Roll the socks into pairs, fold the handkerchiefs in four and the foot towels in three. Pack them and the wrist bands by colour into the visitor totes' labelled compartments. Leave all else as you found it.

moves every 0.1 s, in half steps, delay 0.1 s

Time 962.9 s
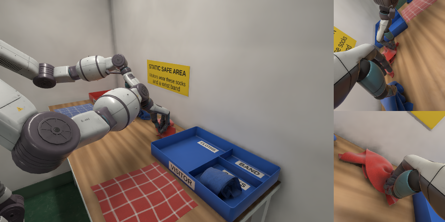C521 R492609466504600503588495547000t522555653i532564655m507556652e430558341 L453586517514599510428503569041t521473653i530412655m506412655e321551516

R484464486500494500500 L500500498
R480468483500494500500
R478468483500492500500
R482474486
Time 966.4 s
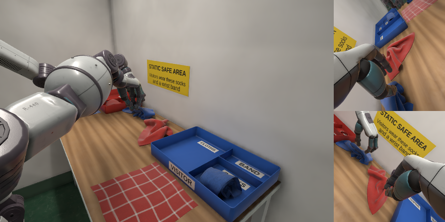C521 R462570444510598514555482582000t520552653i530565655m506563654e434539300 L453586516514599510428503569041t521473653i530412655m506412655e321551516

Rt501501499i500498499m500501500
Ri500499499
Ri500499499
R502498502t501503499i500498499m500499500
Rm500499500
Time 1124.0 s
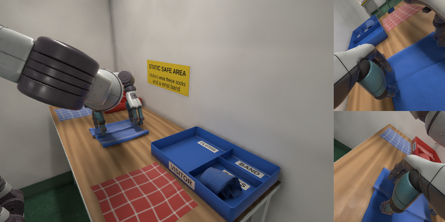C521 R415609463498600501441498581062t521515653i530600655m506595655e448518338 L455608485500600500441500581045t521474653i530410655m506409654e332556507

R517494480t500509500i500495500m500496500 L514492484
R519500476t500502500i500495500 L513500477500500498500
R521500474t500503500 L515502476
R521498472t500508499i500493499m500496499 L517500476
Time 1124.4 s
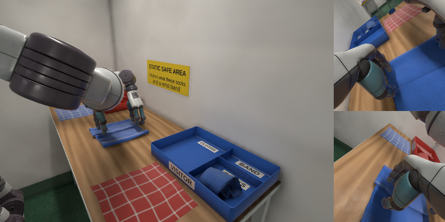C521 R418607459499600501441498581047t522524653i530591655m506590655e448516333 L458606481501600500441500581045t521474653i530410655m506409654e334556505

R521498472t500501500i500499500m499500500 L517498476
R521502472t500499500i500501500m500501500 L515502476
R521502472498500498500 L515502476
R521500472t500499500e501486478 L517500478
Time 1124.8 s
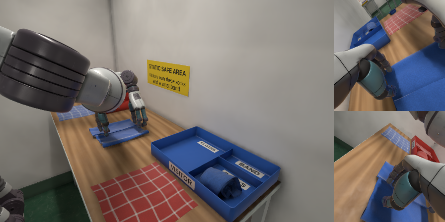C521 R423607453499600502441498581043t521526653i530589654m506590654e447515327 L461606476501600500441500581045t521474653i530410655m506409654e338556502

R521498474e501486478 L517498476
R521498472e497490477 L517500476
R521500472e495492475 L517500476
R521498474 L517498478
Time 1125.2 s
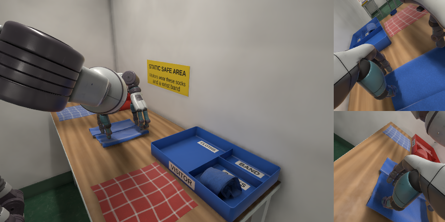C521 R427607448500600501441499581044t521526653i530590654m506590654e447513322 L464606471501600500441500581045t521474653i530410655m506409654e341555499

R517502476498500500500 L513500479
R514500482 L510500483
R512498487 L509498489
R507500491 L505500493
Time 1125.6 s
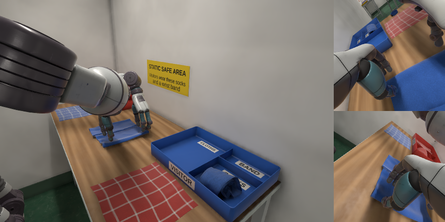C521 R431606443501600501441500581044t521526653i530590654m506590654e446512319 L467606467501600501441500581045t521474653i530410655m506409654e344555497

hold
hold
hold
R500504500t500502500i500499500m500498500 L500506500t500498500i500502500m500501500
R498508496502500502500m500499500 L500512500502500502500t500499500i500501500m500499500
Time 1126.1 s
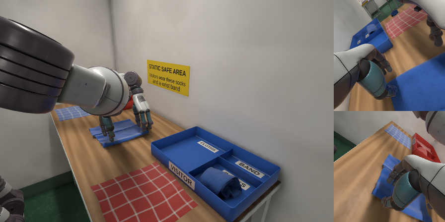C521 R431607442501600500441500581044t521526653i530590654m506590654e446512319 L468606467501600501441500581044t521474653i530410655m506409654e344555497

R499514494505500505500t501509498i500495499m500497499 L500518500503500504500t500493499i500504499m500502500
R499518494507500505500t500502500i500498500m500498500 L500518500t500499500i500501500m500501500
R497520494507502505500t500504500i500498500m500498500 L498520498504502502500t500499500m500500501
R497520492505502505500t499497501i500501501m500500501 L498520498503500504500t500494499i500504500m500502500
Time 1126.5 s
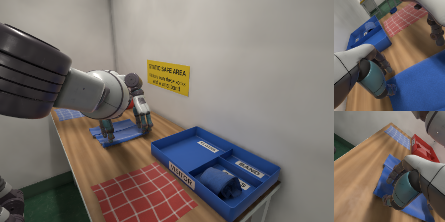C521 R431610441498600504441495581036t522531652i530587654m506587654e444515316 L468610467499600502441498581039t522470653i530412654m506411654e345555496

R499514494503500504500 L500516500504500502500t500501500i500501500m500501500
R498510498504500502500 L500510502i500499500m500502499
Lm500501500
L500502500i500499500
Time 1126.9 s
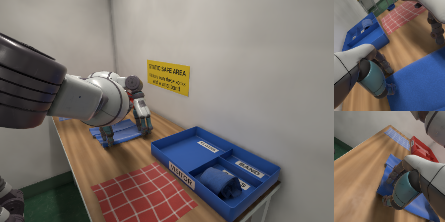C521 R430613440495600507442491581038t521529653i530588655m506588655e443516315 L467613467497600504441495581038t521471653i530413654m506412654e345555495

hold
L500500500500500502500
hold
hold
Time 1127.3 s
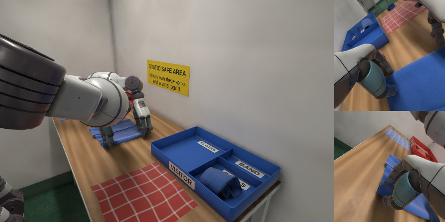C521 R430613441495600507442491581038t521529653i530588655m506588655e443516315 L467613467497600504441495581039t521471653i530412654m506412654e346555495

R500506498500498500500 L500506500
R500510498 L500510500
R498508500500498502500 L500508500502500498500
hold
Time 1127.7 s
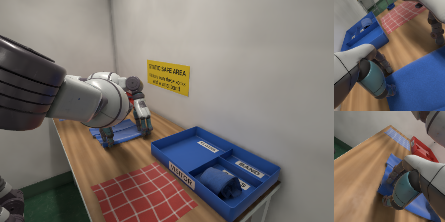C521 R430614440495600507441491580038t521529653i530588655m506588655e443517315 L467614467496600504441495581039t521471653i530412654m506412654e346555494

R500500500
L500500500
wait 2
L500500498
hold
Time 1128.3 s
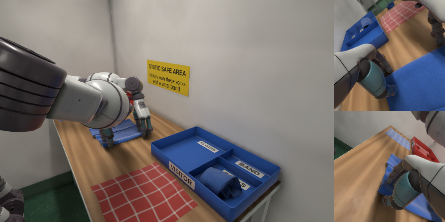C521 R430614440494600507441491580038t521529653i530588655m506588655e443517316 L467614467497600505441494581039t521471653i530412654m506412654e346555494

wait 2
R500502500 L500502500
R500504500 L500504500
R500506500 L500506500
R500506500 L500506500
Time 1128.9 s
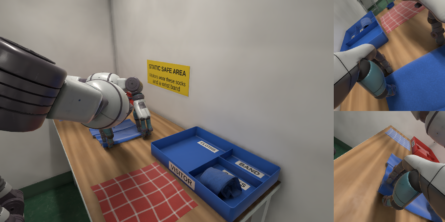C521 R430614440495600507441491580038t521529653i530588655m506588655e443517316 L467615467497600505441494581039t521471653i530412654m506412654e346555494

L500508500
L500508502
L500508502
Li500499501
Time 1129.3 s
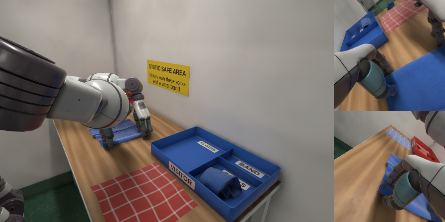C521 R430614440495600507441492580038t521529653i530588655m506588655e443517316 L467615466498600504441495581038t521472653i530413654m506412654e346555494

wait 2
R500506502t500503501i500496500m500496500 L498506504t500497500i500501500m500503500
R498504504t500505501i500494500m500494500 L497506506502500502500t500496500i500504500m500505500
R497504506t500505500i500494500m500494500 L497506508t500496500m500505500
R495504507t500508500i500494500m500494500 L497504510t500496500i501505500m500505500
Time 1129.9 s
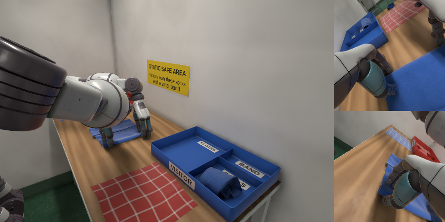C521 R430614441495600506441492580032t521530654i530582655m506582655e443517316 L467615466497600504441495581032t521468653i529415655m506417654e346555494

R495504507t500508499i500494500m500494500 L495504509i500505500m500505500
R495504507i500494500m500494500 L495504509t500497500i500505500m500505500
R497502506t500507499i500494499m500494499 L495504509t500497500i500505500m500505500
R497502506i500493500m500494500 L495504509t500497500i500506500m500505500
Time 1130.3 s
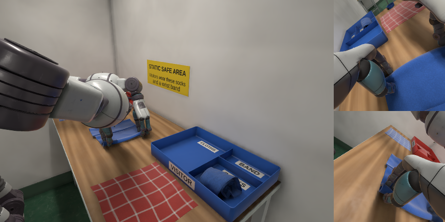C521 R429614442495600507441491580018t521537653i529575655m506575655e443518317 L466615468497600504441495581023t522465653i530420655m506423654e345556495

R495504505t500505500m500494500 L495504507t500497500i500506500m500505500
R495504505t500504500i500494500m500495500 L495504507t500496500i500506500m500505500
R495504505t501506500i500493500m500494500 L495506507i500506500m500505500
R495504505t501508499i500492499m500494499 Lt500496500i500506500m500505500
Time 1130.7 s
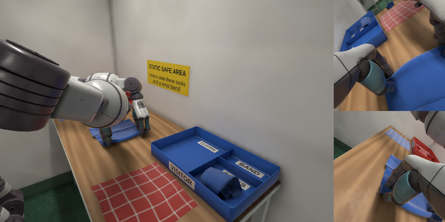C521 R428614443495600507441491580010t521539654i530569656m506569655e443518318 L465615469497600505441495581012t522460653i530427655m506429655e344556496

R495506505t501504499i500491498m500493499 L497506506t500496501i500507500m500505500
R495506505i500496499m500493499 L495506507t500496500i500507499m500505500
R495506505t501511497i500494498m500497498 L495506507t500495500i500508499m500506500
Rt502524493i499488495m500494496 L497506506t500493500i500508499m500506500
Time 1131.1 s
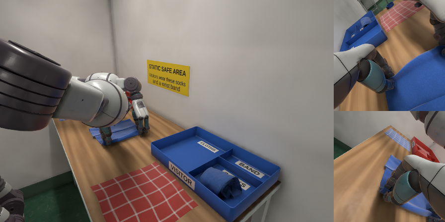C521 R428614444495600507441491580006t521538654i530564655m506565656e443518319 L465615470497600505441495581004t522458654i530433656m506434656e343556496

R498504502t504534488i499481491m501491494 Lt500498499i500506499m500503499
Rt504535486i499479490m501489494 Lt501485496i499512496m500507497
R500504500 Lt502472490i499520492m501511494
R500506500 Lt503463485i498525489m501514493
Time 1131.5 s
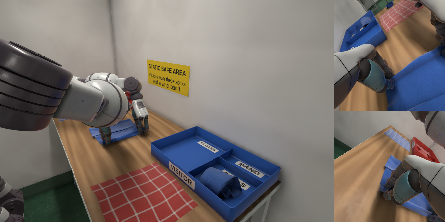C521 R428614444495600507441491580001t522543653i530564655m506565655e443519319 L465615470497600505441494581000t522457654i531435656m506437655e343556497

Lt503464485
Rt503533487 Li496523489
Ri499479490 Li496524489
hold
Ri499478490
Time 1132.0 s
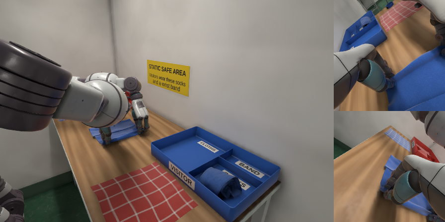C521 R427614444494600507441491580000t522544653i529564655m506565655e443519319 L465615470497600505441494581000t523455654i531436655m504440654e343556497

R500504500 L500504502
R498496502496500498500 L497498506498500498500
R495488505495500495500 L495488507494500497500
R493478509493500493500 L493478511493500495500
R490470513493502493500 L492470515493500495500
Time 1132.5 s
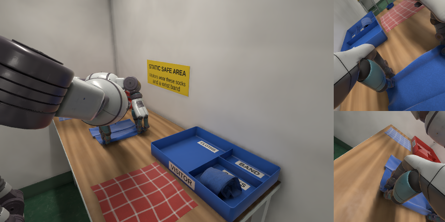C521 R427613445496600504441494580000t522544653i530564655m506565655e445517320 L464613471498600503441497581000t523455654i532436655m504440654e341557498

R486470516491502493500t503533486m501489494 L488472517493500495500
R483474520491500495500 L483476520491500495500
R483478524491500495500 L481478522491500495500
R480480528491500495500 L483480526491500495500
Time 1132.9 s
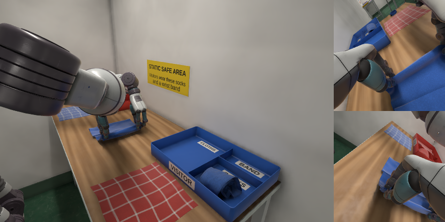C521 R425607448501600498441502581000t522544653i530564655m506565655e447514325 L461607475502600497441504581000t523455654i532436655m504440654e336558502

R478484530491500495500 L480482528493500495500
R476488529491498493500e513490546 L478490530493500495500
R474492529491498493500e512492548 L476492529493500495500
R476494531493500493500e510496550 L476496533493500495500
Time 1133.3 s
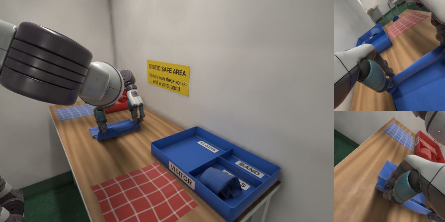C521 R420603454506599492441510580000t522544653i530563655m506565655e450512335 L458603480507599492442511580000t523455654i532436656m504440654e330559506

R476500531493500495500 L476500531491500495500
R476502531491500495500 L478504532491500495500
R478508532491500493500 L478508532491500495500
R476514529491500493500 L478512530491500495500
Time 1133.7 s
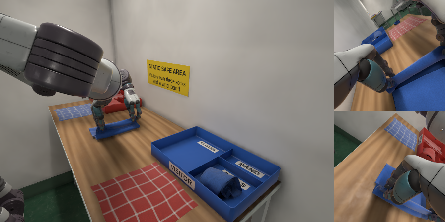C521 R416603460510598486442518580000t522544653i530563655m506565655e451513345 L453603487511598485442518579000t523455654i532436656m504440654e324561508

R477518527491500493500 L479518528491500493500
R481518524491500493500 L481520526491500493500
R486522518491500493500 L484524518491500495500
R491522511491500493500 L490522515493500495500
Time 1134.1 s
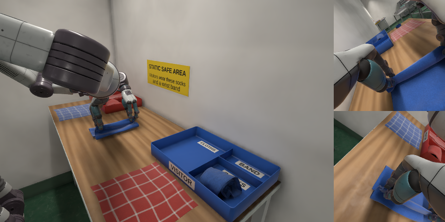C521 R412607466515597479443526578000t522544653i530563655m506565655e451515356 L449606492515597479443526578000t523455654i532436656m504440654e319564508

R493518507495500495500 L493520507495500495500
R498512504496500498500 L495516505497500496500
R498508502
R498504500498500498500
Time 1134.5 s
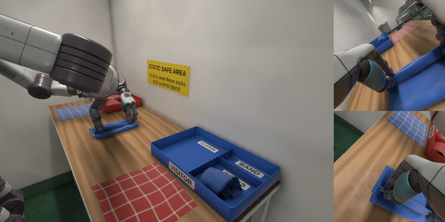C521 R411610467518595475444531577000t522543653i530563655m506565655e450516360 L448610494519595475444531577000t523455654i532435656m504440654e318565507

R498502500
L500504500
hold
hold
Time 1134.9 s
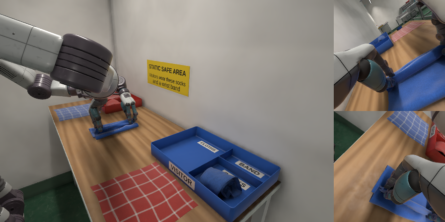C521 R411610467519595475444532577000t522543653i530563655m506565655e450516360 L448610494519595475444531577000t523455654i532435656m504440654e318565507

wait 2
R498502502502500502500t503532487i499480491 L498502504502500502500t502467486i497523489m502509495
R493502507503500504500t502519493i500492496m500500498 L495502507503500504500t501481492i498508496m501498498
R491502511507500505500t500496499i500515500m500517500e498502500 L493502511505500505500t499506499i499488501m501480501
R488500515507500505500t500481500i500526500m500524501 L492502513507500505500t499523500i500476499m501471501
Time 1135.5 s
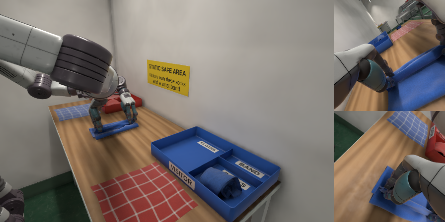C521 R410610468517596476444529577002t522544653i530565655m506568655e450517360 L447610495517596477443528577000t522453653i530433656m504437654e318564508

R490500515509500505500t499476500i500526499m500519499 L490500513507500505500t499526501i499476499m502477500
R490502515509500507500t500482500i500518499m500514499 L491500511509500507500t500518500i499479497m501484499
R493500511509500507500t500494500i500507500m500506500 L493502509509500507500t500506500i500492499m500493500
R495498509509500507500i500501500 L495500507509500507500i500499500
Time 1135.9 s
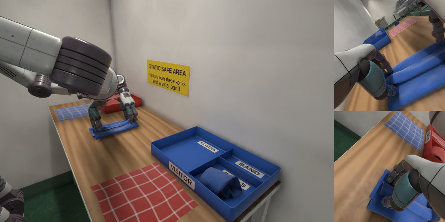C521 R407610471513598482442522579050t521522653i530593654m506592654e449518359 L445610498513598483442521579050t521477653i529406654m506408654e317563510

R493502507509500507500 L493502509509500507500t500499500
R493504507509500507500t500501500i500499500 L493500509509500507500t500499500
R493502509509500507500 L495500509509500507500
R495500509509500505500 L495502507509500507500
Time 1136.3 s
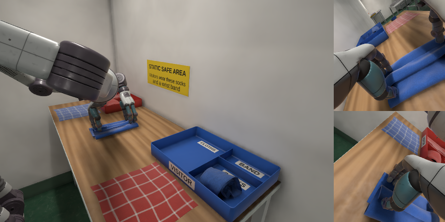C521 R406611473508599489441514580050t521523653i530593654m506593655e448520356 L443611500508599489441513580050t521477653i530407654m506406655e318561512

R495502507509502507500 L493502507509500507500
R495502505509500507500 L493502507509500507500
R495502507509500507500 L495500507509500507500
R495502507509500505500 L495500507509500507500
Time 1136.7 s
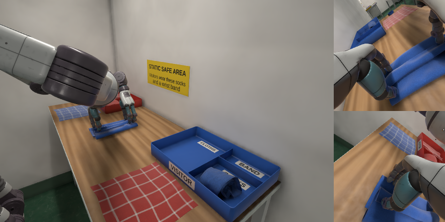C521 R405611475503600495441506581050t521523653i530593654m506593655e447523354 L442611502503600496441505580050t521477653i530407654m506406655e318559514

R495502507509500507500 L495502509509500507500
R493502507509500507500 L493504509509500507500
R491502511509500507500 L491502511507500505500
R488502515507500505500 L488500515507500505500m500501500
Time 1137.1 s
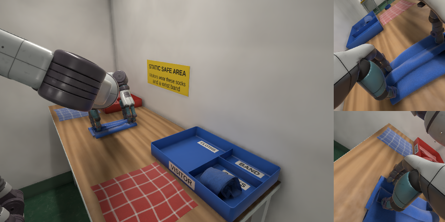C521 R403611477498600502441498581050t521523653i530593654m506593655e446525352 L440611504498600503441496581050t521477653i530407654m506406655e319557515

R485502520507500505500 L485502520505500505500
R481502524505500505500 L483502524505500505500
R481502524505500505500 L481502526
R483498524e498504518 L483498524504500502500
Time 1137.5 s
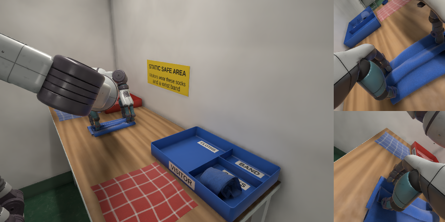C521 R400611482495600506441492580050t521523653i530593654m506593655e445528354 L437611508495600507441491580050t521477653i530407654m506407655e317556517

R485498520e500500518 L485498522
R488498519502500500500e500502516 L488498519
R490500515e499504512 L488500515
R493498511 L491498511
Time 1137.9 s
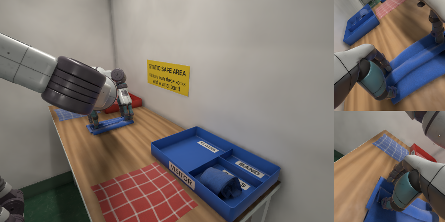C521 R397611486494600508441490580050t521523653i530593654m506593655e445528358 L434611513494600508441490580050t521477653i530407654m506407655e314556519

Li501501501
R498500502
R498502500
Li499500499
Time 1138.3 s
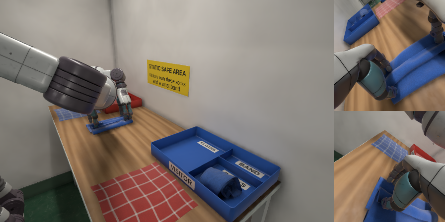C521 R396610487494600508441490580050t521523653i530593654m506593655e445528359 L433611514494600508441490580049t521477653i530408655m506407655e314556520

Rt500502500i500499500m500498499 Lt500498500i499504499m500502500
R500496498t500505500i500496500m500494500 L500496498t500495500i500508500m500506500
R502490496t500508500i500492500m500491500 L502492498t500492500i500510500m500509500
R507484495t500510500i500490500m500490500 L502488496502502502500t500490500i500511500m500510500
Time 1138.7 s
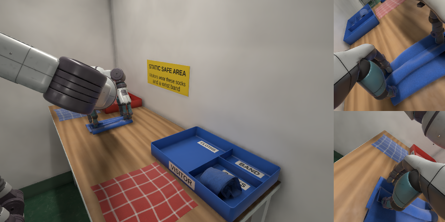C521 R396609487494600508441490580041t521527653i530589654m506588655e445528358 L433610513494600508441490580038t521473653i530415655m506413655e314555520

R507484493502502502500t500511500i500489500m500489500 L503486492t500489500i500511500m500510500
R509488491t500510500i500489500m500489500 L505486489t500489500i500511500m500510500
R512492487t500510500i500489500m500489500 L506490487t500490500i500506500m500506500
R512494483t500509500i500496500m500495500 L506492485498500500500t500496500i500504500m500506500
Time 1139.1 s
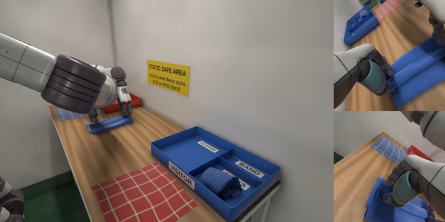C521 R398607485493599509442489581014t521540653i530575655m506574655e446527355 L434607511493599509442489581013t522459653i530428655m506425655e315555520

R514498482t500503500i500496500m500497500 L508496485498500498500t500496500m500505500
R515500480t500499500i500499500 L508498483498500498500t500498499i500504499m500502499
R517500480t500503499i500495499m500497499 L508500481t501491497i500506497m500503498
R516500482502500500500t500501500i500499500m500499500 L508500481498500500500t500498500i500500499m500501500
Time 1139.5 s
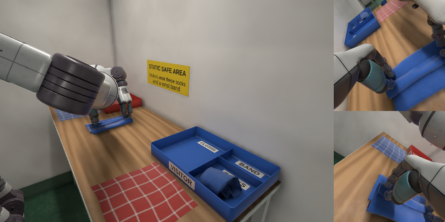C521 R401606481493599509442489581007t521543653i530571654m506570654e446526350 L436606508494600508442491581003t522454652i530432654m506429654e316555519

R516500482t500503500i500499500m500499500 L508502481t500498500i500501500m500502500
R514502482t501507498i500496499m500498499 L508504483498500498500t500494498i500503499m500503499
R514502484t500501500i499500500m500501500 L508504485498500498500t501489496i500508498m500504498
R512506485500500502500i500501500m500501500 L504508486t499503501i500496501m500498501
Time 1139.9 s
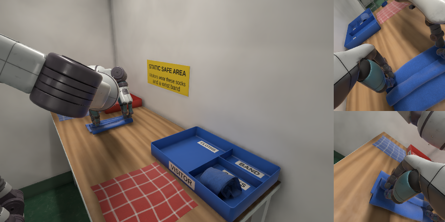C521 R404606477493599510442488580000t522549652i530568654m506569654e446525346 L438607504495600506442492581000t522449651i530434653m506433653e317556517

R510510487t499497501e499498490 L503510488498500500500
R507516491e499500494 L503514492i500496501
R505516495e498502498 L502514496
R502514496 L500514496
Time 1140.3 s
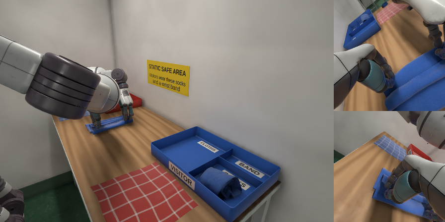C521 R406609475493599510442488581004t521546653i530570654m506570654e446526344 L438609502495600506442493581004t521454653i530430654m506430655e318557516

R500510498 L500508496
L500502498500500498500
R500502498
hold
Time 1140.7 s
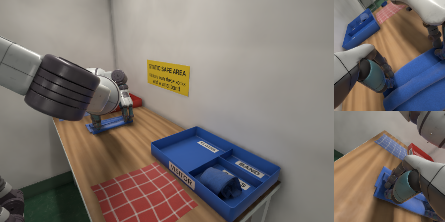C521 R406610475493599510442488581004t521546653i530570654m506570654e445526344 L438610502496600506442493581004t521454653i530430654m506430655e318558515

hold
R498504504 L498506502
R497508506 L496508503
R495510505 L495510505
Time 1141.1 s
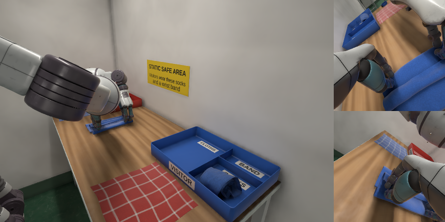C521 R406611475492599510442488580004t521546653i530570654m506570654e445527345 L438611502496600506442493581004t521454653i530430654m506430655e317558515

R498508504500498498500 L497508506
L498508504
R500502502500500500500
Lt500501501
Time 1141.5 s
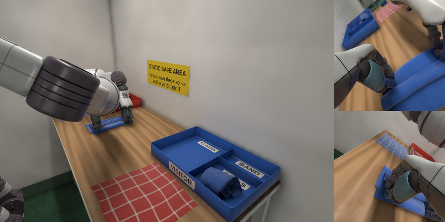C521 R405612476493599510441488580003t521546653i530570654m506570654e445527346 L437612503496600506441493581003t521454653i530430654m506430654e317558515

hold
R502500500 Li500499501
Ri500501501
Lt500501500m500498501
R502500502t500499500 Li500498501
hold
Lt500502500i500497501
R502500500
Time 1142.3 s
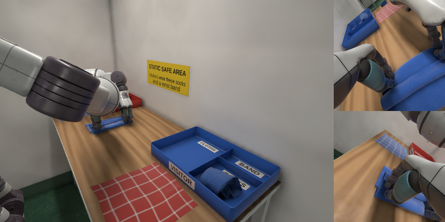C521 R405612476493599510442488580004t521546653i530570655m506570654e445527346 L437612503496600505442493581005t521455653i530430655m506430654e317558515

Lm500498501
Li500497500
Ri500500499 L500502500
R502502500 Lt501500500
hold
R500502500
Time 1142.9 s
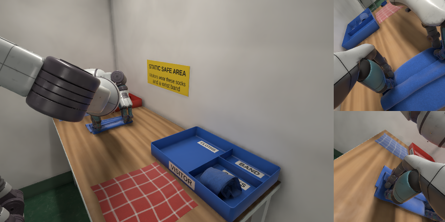C521 R405612476493599510442488580004t521546653i530570654m506570654e445527346 L437612503496600505442493581006t522455653i530428655m506429655e317558515

Rt500502500
Rt501505499i500498500m500499500 Lt500499500i499500500
Rt501507498i500496499m500498499
hold
Rt500502499i500498499 Lt499500500i500501500
